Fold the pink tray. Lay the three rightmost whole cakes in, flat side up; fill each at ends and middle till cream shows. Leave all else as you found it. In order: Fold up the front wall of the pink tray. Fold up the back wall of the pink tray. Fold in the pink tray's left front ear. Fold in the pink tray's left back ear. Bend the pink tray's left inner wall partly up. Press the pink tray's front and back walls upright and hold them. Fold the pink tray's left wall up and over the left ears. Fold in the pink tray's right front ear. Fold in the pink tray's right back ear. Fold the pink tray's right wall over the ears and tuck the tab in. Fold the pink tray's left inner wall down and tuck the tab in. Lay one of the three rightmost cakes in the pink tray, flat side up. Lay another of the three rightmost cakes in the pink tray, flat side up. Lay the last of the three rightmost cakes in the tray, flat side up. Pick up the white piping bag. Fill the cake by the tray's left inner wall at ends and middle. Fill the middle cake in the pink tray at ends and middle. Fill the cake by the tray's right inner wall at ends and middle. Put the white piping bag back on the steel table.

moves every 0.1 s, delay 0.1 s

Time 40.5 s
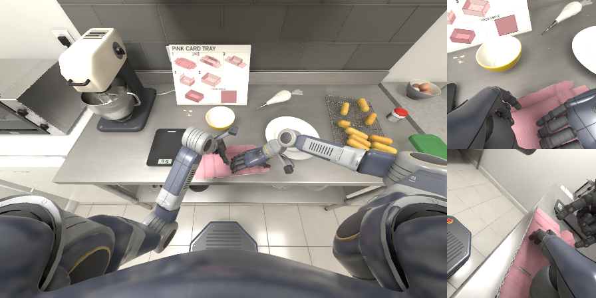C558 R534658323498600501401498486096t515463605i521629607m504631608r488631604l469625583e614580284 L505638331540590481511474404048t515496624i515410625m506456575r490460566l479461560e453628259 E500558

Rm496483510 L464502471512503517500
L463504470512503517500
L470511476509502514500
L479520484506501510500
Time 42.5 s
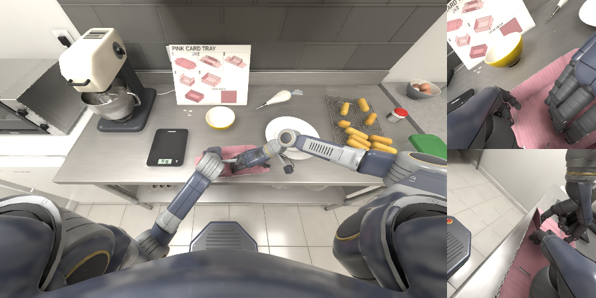C558 R534658323498600501401498486096t515463605i521629607m504630608r488631604l469625583e614580284 L499652328509600501511500401048t515496624i515409625m506456575r490460566l479461560e448629246 E500558

hold
L499498500t500501500
L494488504
L488477508
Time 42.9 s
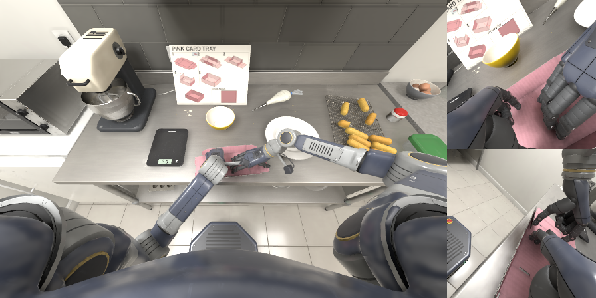C558 R534658323498600501401498486096t515463605i521629607m504630608r488631604l469625583e614580284 L501652326509600501511500401048t515495625i515409625m506456575r490460566l479461560e448629246 E500558

L479474509
L473478508
L480488506
Rm497484508 L492497503
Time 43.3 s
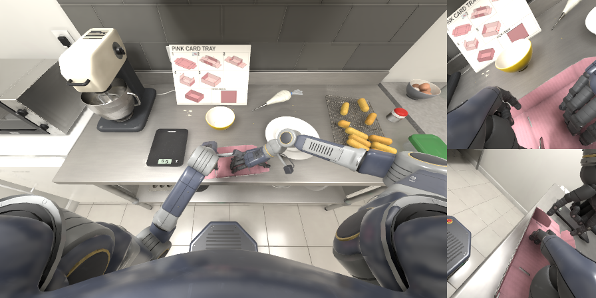C558 R534658323498600501401498486096t515463605i521629607m504630608r488631604l469625583e614580284 L493641329509600501511500401049t515497625i515409625m506456575r490460566l479461560e449629248 E500558

hold
Rt499507505
hold
hold
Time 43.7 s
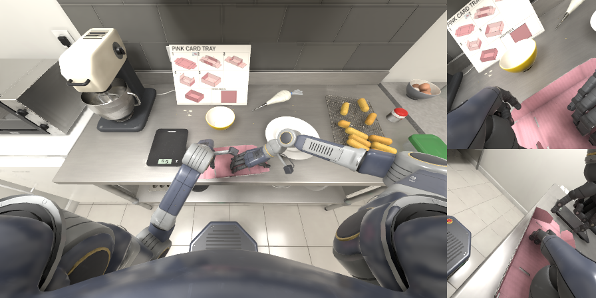C558 R534658323498600501401498486096t515463605i521629607m504630608r488631604l469625583e614580284 L491640329509600501511500401049t515497625i515409625m506456575r490460566l479461560e449629248 E500558

L485501512
Rm497484509 L473504522
L477512518
Rt500507505 L487519510
